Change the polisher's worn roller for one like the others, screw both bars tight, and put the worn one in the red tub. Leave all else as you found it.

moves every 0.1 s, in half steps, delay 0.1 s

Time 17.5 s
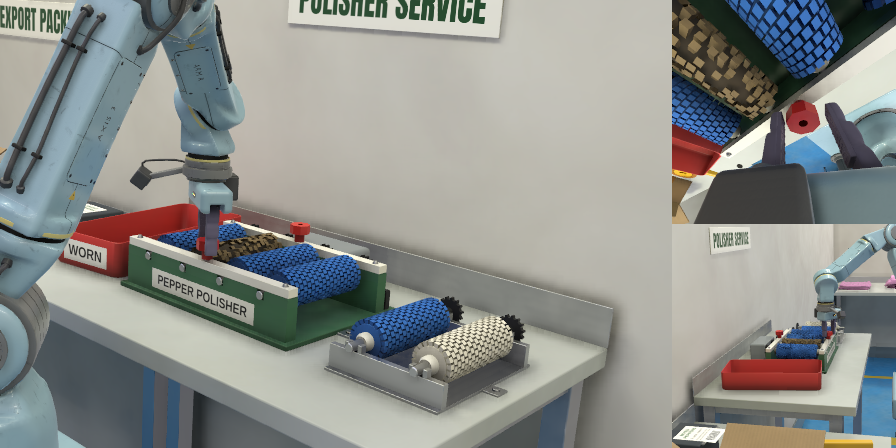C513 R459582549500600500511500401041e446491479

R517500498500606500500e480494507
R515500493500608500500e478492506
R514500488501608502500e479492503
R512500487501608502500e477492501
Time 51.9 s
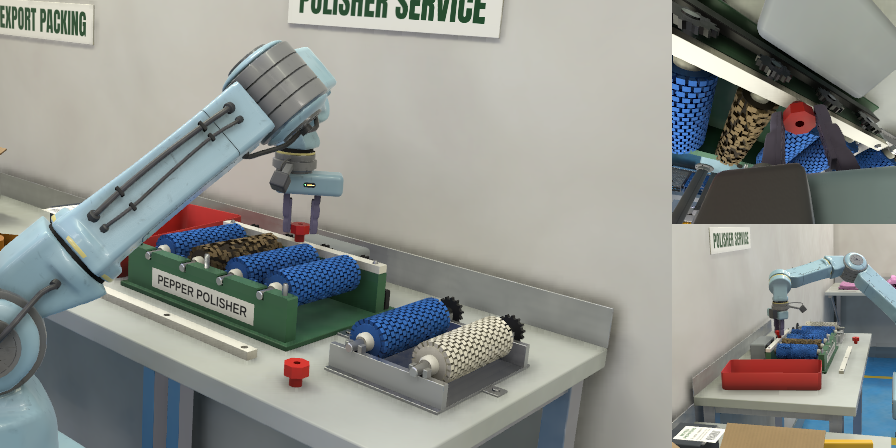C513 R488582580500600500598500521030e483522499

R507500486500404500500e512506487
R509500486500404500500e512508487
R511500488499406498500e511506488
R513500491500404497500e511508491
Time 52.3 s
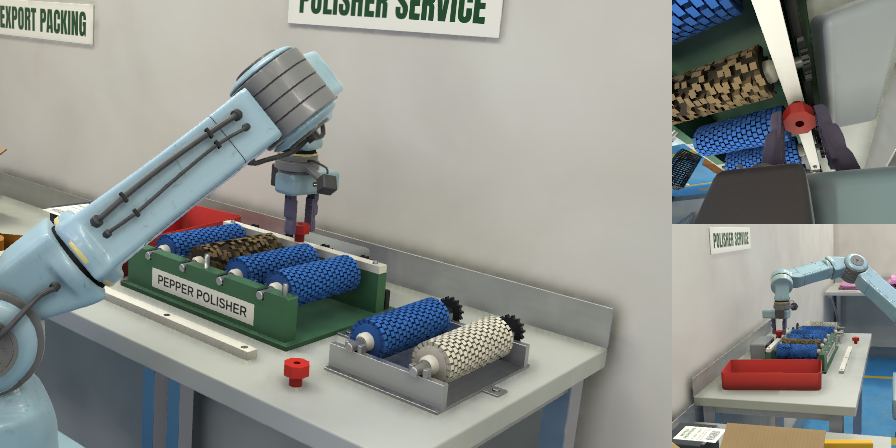C513 R489582578500600500558500581030e486523496

R513500494502406499500e509508492
R515500495502406499500e509508495
R514500498502406499500e509508498
R514500501502414499500e507508499
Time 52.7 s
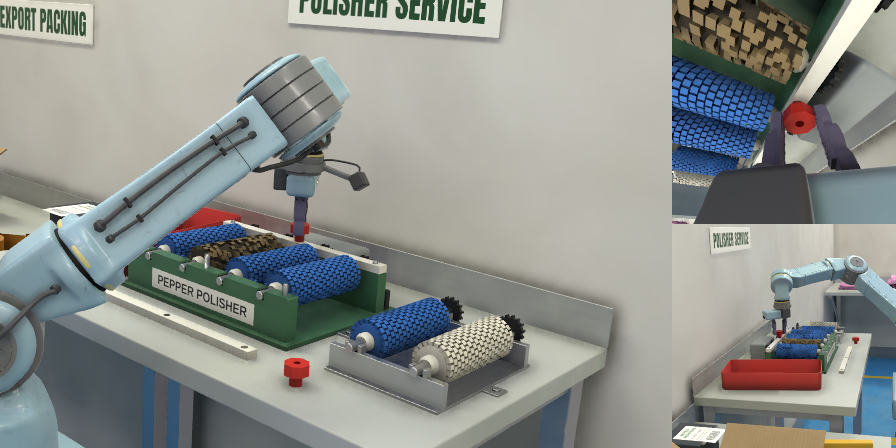C513 R492582577500600500490500600030e487525496

R513500502502420499500e506506500
R510500502502440499500e506506500
R506500500502470499500
R503500500
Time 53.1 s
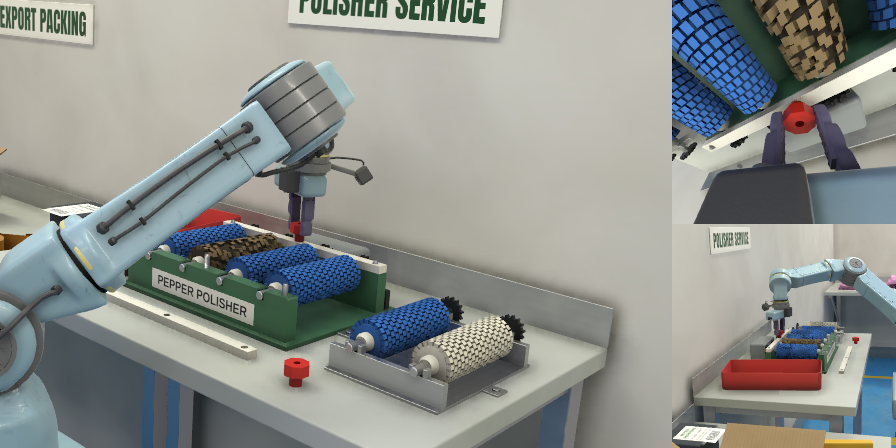C513 R493582578500600500449500586030e488526496

hold
hold
R502500499500500500511
hold
hold
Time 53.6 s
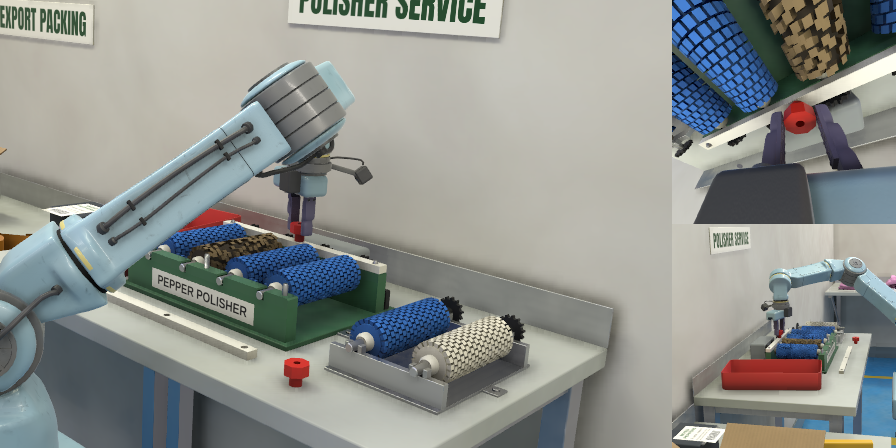C513 R494582577500600499448501585041e488526496

hold
R499500498500516500500
R495500494500544500500
R491502492500568500500e488480492
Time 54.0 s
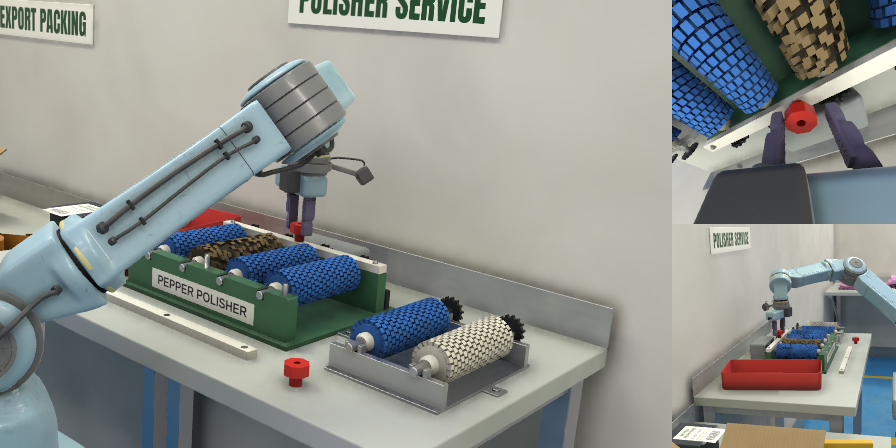C513 R493582577500600500462500592041e488525496

R485500495500586500500e465458499
R483500499500596500500e440440510
R481500503500604500500e423434521
R485498507501606502500e424446526
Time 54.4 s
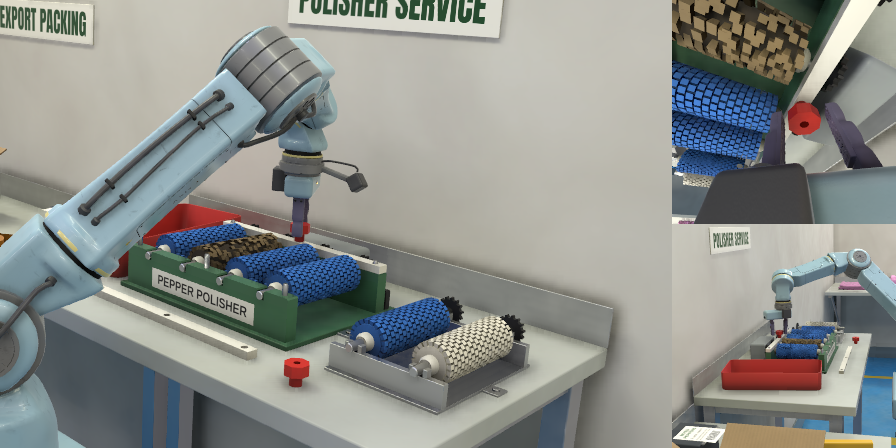C513 R490583576500600499531501595041e476514498

R488498510503604500500e443466523
R489498509500600500500e468484518
R491500514500602500500e477492520
R493500517500600500500
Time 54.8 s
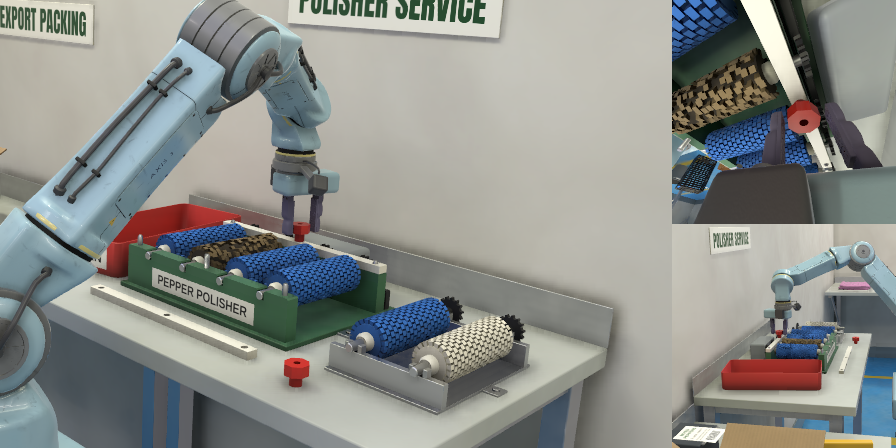C513 R487582579500600500589500545041e467509502

R496500517500604500500
R500500516500602500500
R503500516500604500500
R506500516500606503500
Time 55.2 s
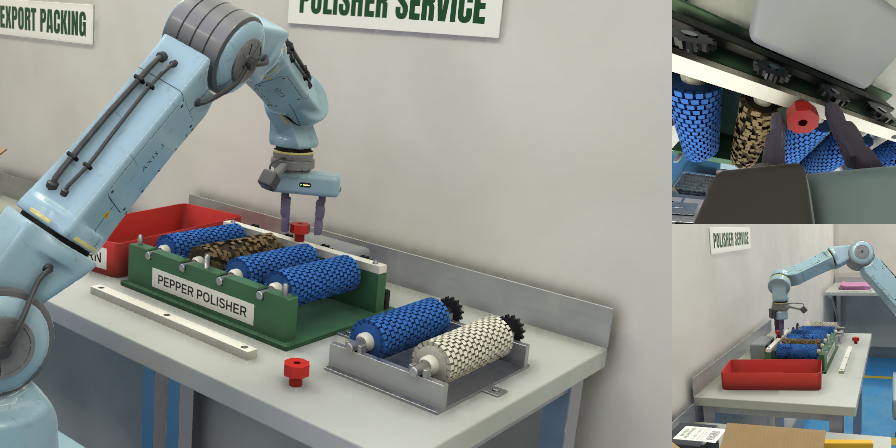C513 R487582582500600500595500468041e462508507

R509500516501608502500e489506520
R512500514500608500500e490506519
R514500509498610501500
R515500505498608501500
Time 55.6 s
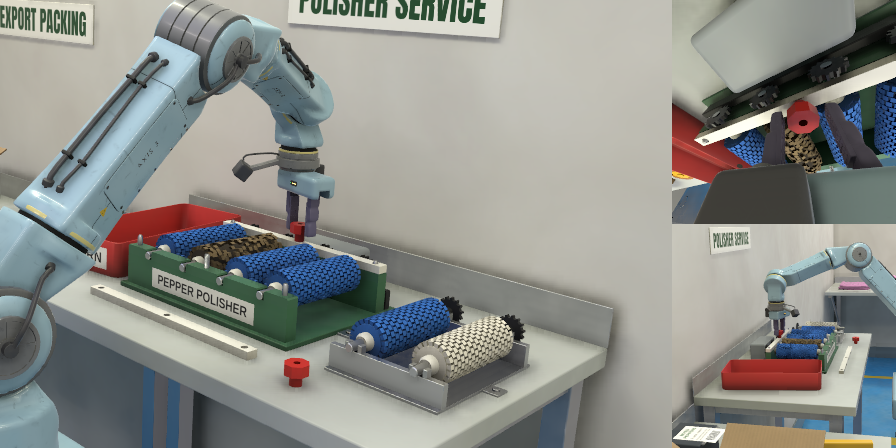C513 R490582585500600500539500408041e459509512

R518500503500606500500
R518500500501608502500
R517500496501608502500
R516500491500606500500
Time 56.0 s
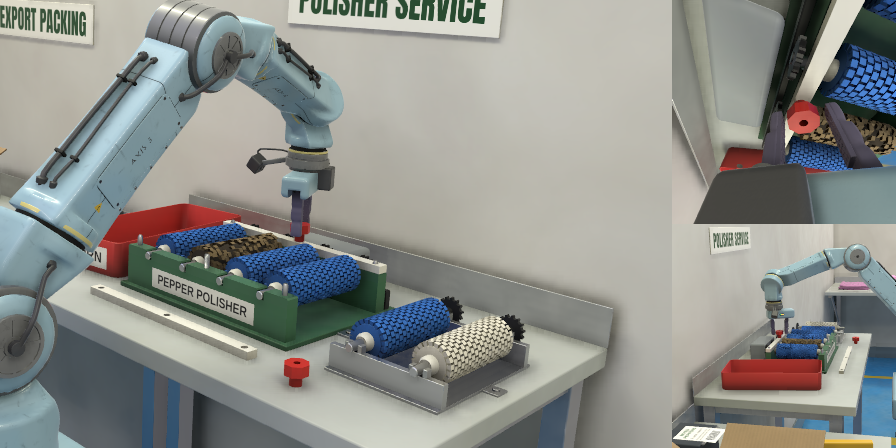C513 R493582585500600500460500408041e456510515

R514500488500608500500e490496504
R512500487501608502500
R510500484501610502500
R503500485498606501500
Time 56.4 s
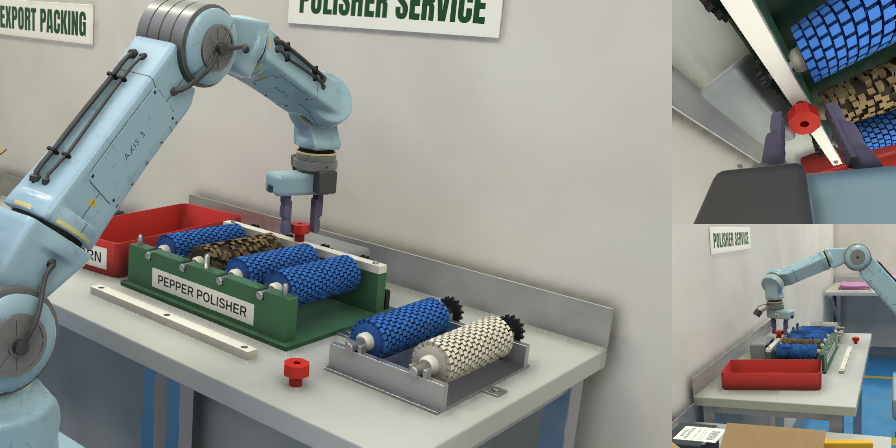C513 R496582582500600500405500469041e453508516

R498500486498592501500
R495500488500578500500
R496500493500548500500
R499500498500518500500
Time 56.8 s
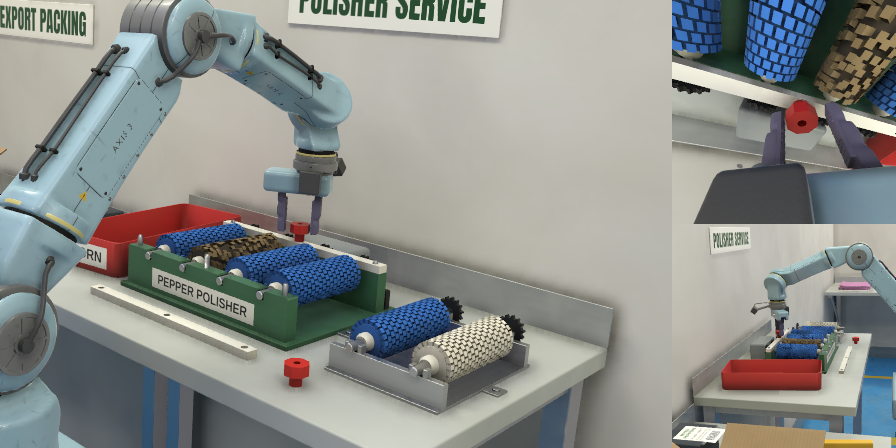C513 R495582580500600500403500524041e448507517

hold
hold
R500500500500498500460
hold
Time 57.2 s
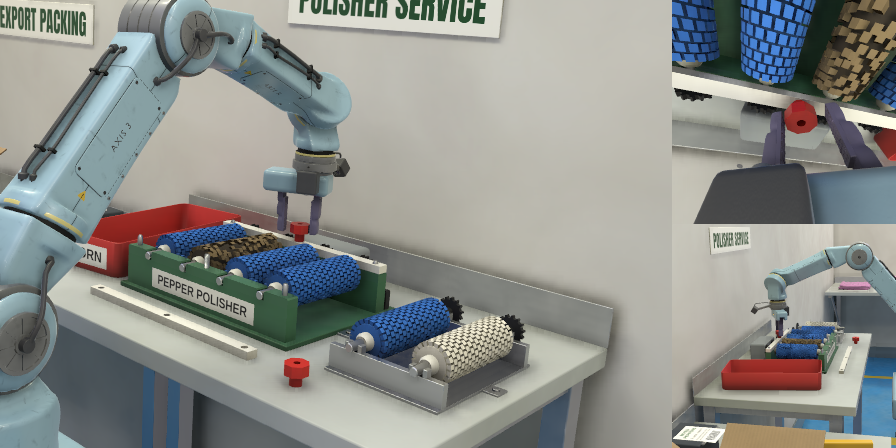C513 R495582580500600500403500526041e448507517

hold
hold
hold
hold
